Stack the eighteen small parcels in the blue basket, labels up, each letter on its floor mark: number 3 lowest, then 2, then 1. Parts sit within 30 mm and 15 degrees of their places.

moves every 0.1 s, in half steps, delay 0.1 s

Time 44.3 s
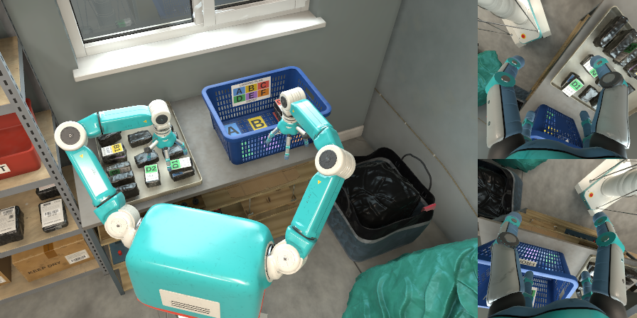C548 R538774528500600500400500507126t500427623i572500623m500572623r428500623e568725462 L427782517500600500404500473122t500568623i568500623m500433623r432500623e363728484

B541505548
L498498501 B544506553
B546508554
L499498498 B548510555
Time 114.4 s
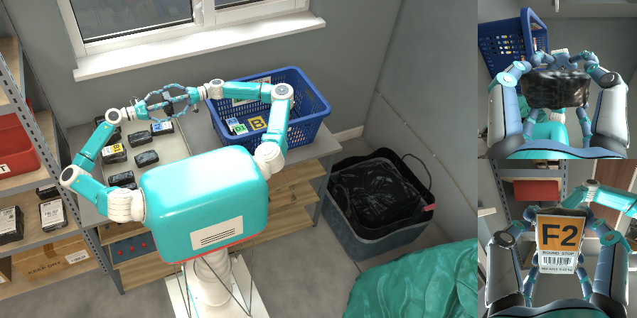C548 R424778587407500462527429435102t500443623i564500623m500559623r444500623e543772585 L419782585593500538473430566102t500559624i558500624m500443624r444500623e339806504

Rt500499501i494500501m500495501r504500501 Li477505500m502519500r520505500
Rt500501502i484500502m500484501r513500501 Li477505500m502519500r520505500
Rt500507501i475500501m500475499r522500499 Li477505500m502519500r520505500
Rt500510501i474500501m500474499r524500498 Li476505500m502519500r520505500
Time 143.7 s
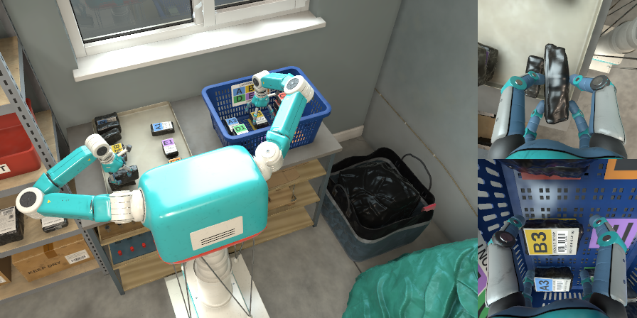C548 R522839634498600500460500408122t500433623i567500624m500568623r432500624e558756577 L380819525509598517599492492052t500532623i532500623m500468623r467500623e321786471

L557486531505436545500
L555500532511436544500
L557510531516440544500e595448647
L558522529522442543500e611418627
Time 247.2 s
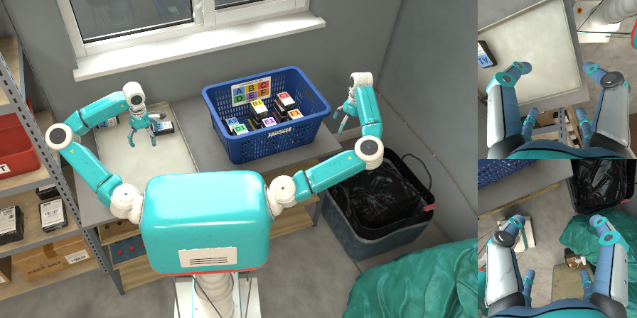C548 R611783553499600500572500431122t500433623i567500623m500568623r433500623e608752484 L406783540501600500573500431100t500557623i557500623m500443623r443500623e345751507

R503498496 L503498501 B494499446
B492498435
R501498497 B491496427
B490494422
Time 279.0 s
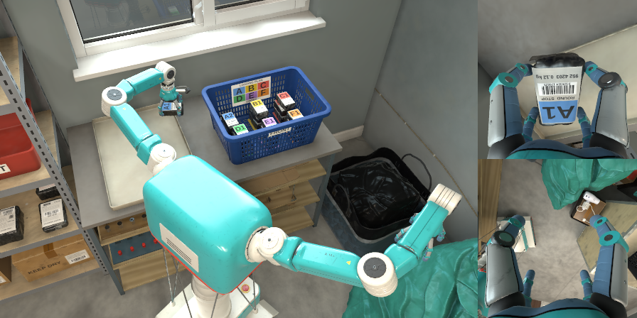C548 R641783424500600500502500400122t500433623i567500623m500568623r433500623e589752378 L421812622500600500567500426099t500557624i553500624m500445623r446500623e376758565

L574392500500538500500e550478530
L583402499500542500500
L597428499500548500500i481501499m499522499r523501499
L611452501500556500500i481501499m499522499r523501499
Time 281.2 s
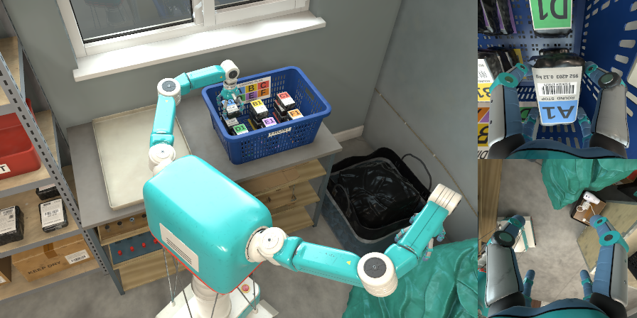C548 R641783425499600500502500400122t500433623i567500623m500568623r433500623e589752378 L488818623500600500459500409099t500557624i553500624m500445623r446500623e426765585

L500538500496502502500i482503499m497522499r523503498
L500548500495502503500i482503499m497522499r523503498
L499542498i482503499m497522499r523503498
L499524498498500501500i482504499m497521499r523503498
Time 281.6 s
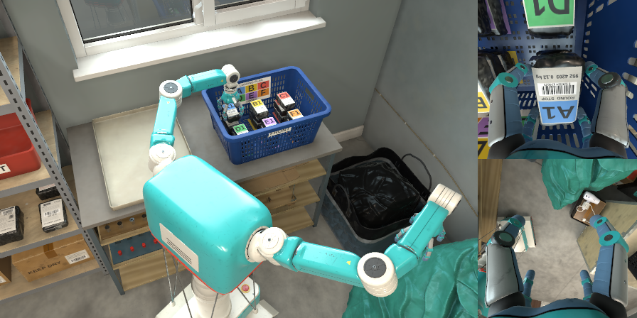C548 R641783425499600500502500400122t500433623i567500623m500568623r433500623e589752378 L488827623498600497458497409099t500557624i553500624m500445623r446500623e428769586

L499508498i482504499m496521499r524504498
Lt499489500i482504499m496521499r524504498
L499498498t499489500i482504499m496521499r523504498
Li482504499m496521499r523504498
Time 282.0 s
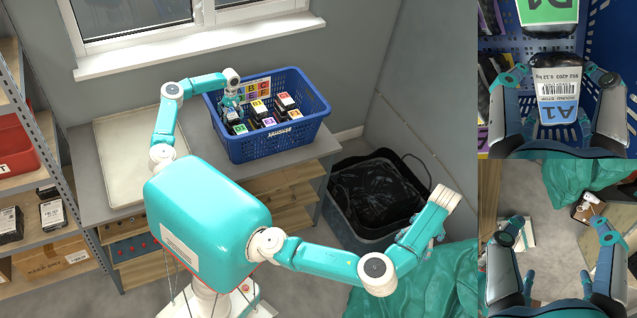C548 R641783424499600500502500400122t500433623i567500623m500568623r433500623e589752378 L488830623498600497458496409098t500557624i553500623m500445623r446500623e428770586

Lt499489501i482504499m496521499r523504498
Lt500494501i491502500m498511500r512502500
Lt500500501i500500501m500500501r500500501
L497496499t500501500i501500500m500499500r499500500
Lt500503500i502500500m500498500r498500500
L500490500t500504500i503500500m500497500r497500500
L500480500t500507499i509500500m500492500r491500500
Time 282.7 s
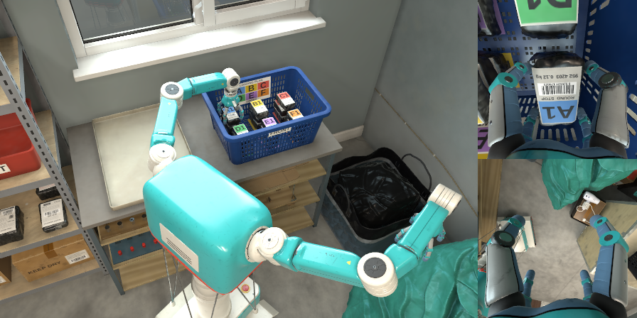C548 R641783425499600500502500400122t500433623i567500623m500568623r433500623e589752378 L488830623498600497458496409104t500560624i555500624m500443623r444500623e428770586

L504460495t500510499i514500500m500487500r487500500
L512440489t500506499i510500499m500492499r490500499
L529424478r496500499e520460490
L549416463502500499500t500499500e536460490
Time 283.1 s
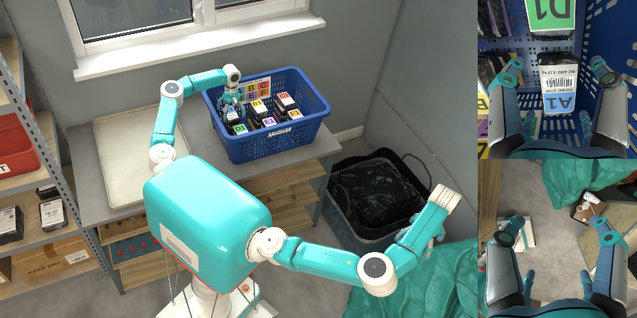C548 R641783425499600500502500400122t500433623i567500623m500568623r433500623e589752378 L490820622498600497458496409124t500569623i567500624m500432623r432500623e430764585

L565414452e547464487
L577420444
L583426439502498499500
L588430436
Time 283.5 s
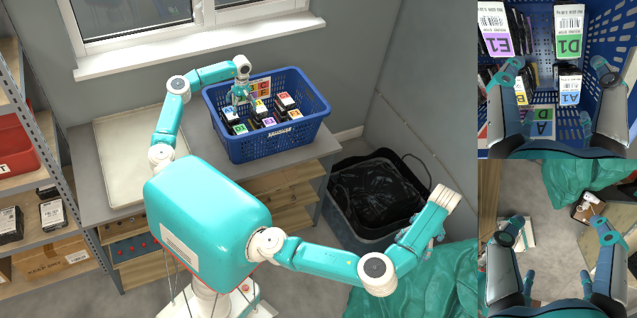C548 R641783425499600500502500400122t500433623i567500623m500568623r433500623e589752378 L505802611499600497458497409122t500568623i567500623m500432623r432500623e443757581

L590434435502500499500
L593440431502500499500
L589448433502500499500
L585458438502500499500
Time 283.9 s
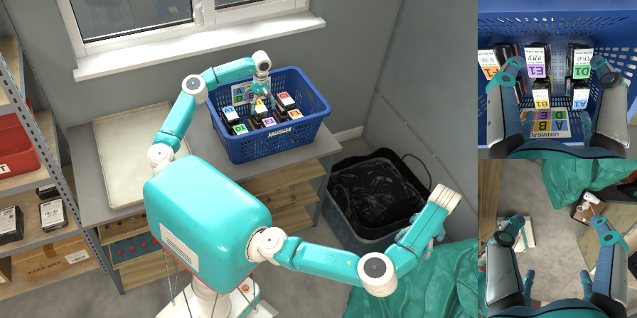C548 R641783425500600500502500400122t500433623i567500623m500568623r433500623e589752378 L525789597499600499459499409122t500568623i568500623m500432623r432500623e462751571

L569470451502500499500
L548482466
L526492480
L509496491
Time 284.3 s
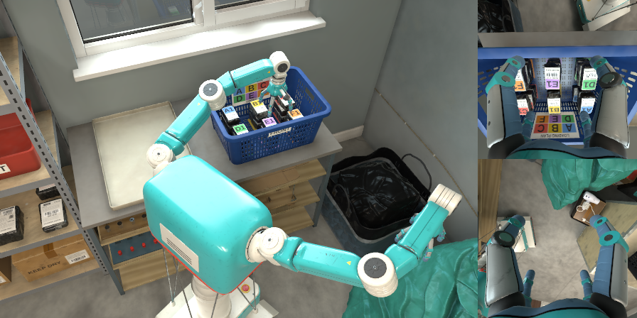C548 R641783424499600500502500400122t500433623i567500623m500568623r433500623e589752378 L539784588500600499459499409122t500568623i568500623m500432623r432500623e475750562

hold
L498496501
hold
hold
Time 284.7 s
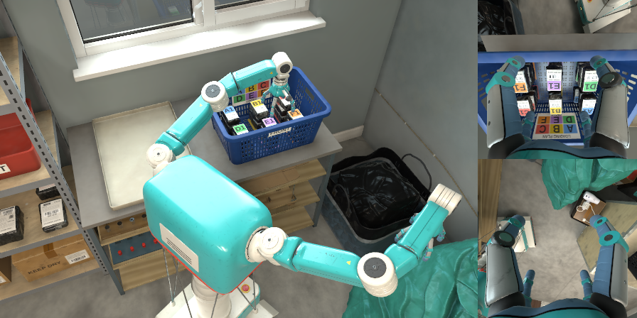C548 R641783424499600500502500400122t500433623i567500623m500568623r433500623e589752378 L539784587500600500459499409122t500568623i568500623m500432623r432500623e475750561

hold
hold
hold
hold
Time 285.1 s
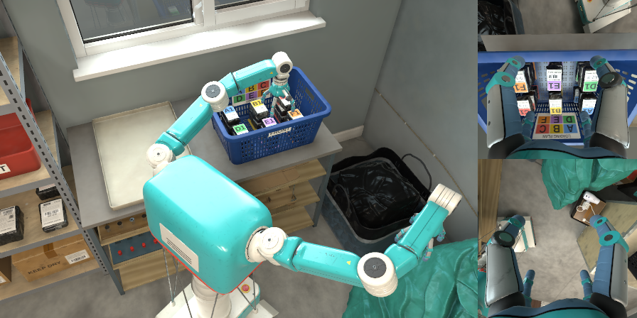C548 R641783424499600500502500400122t500433623i567500623m500568623r433500623e589752378 L539784587500600500459500409122t500568623i568500623m500432623r432500623e475750561

hold
hold
hold
hold
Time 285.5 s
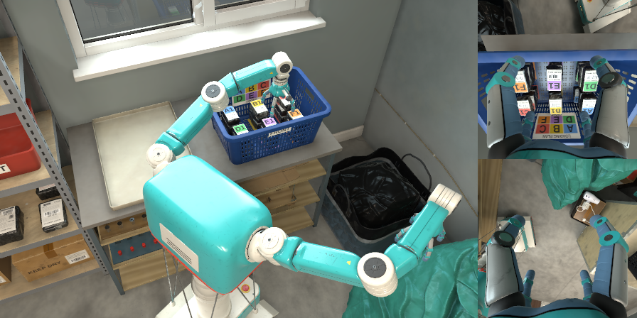C548 R641783425499600500502500400122t500433623i567500623m500568623r433500623e589752378 L539784587500600500459499409122t500568623i568500623m500432623r432500623e475750561

done
